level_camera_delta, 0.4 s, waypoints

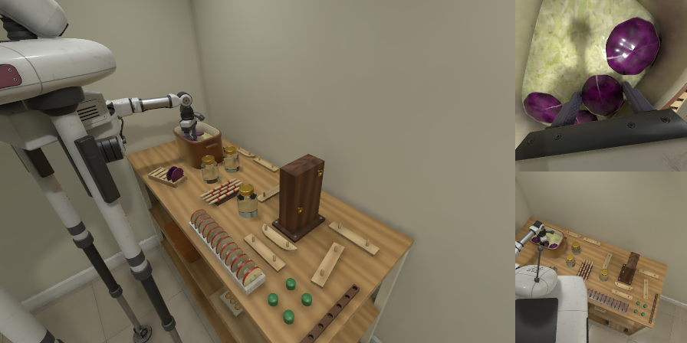R -382 534 1217, 0 100 0, -12 0 -99, 75. Base. Camera 1456, -2 53 85, 100 4 0

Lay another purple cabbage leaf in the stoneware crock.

R499503500500500500510 B500500500
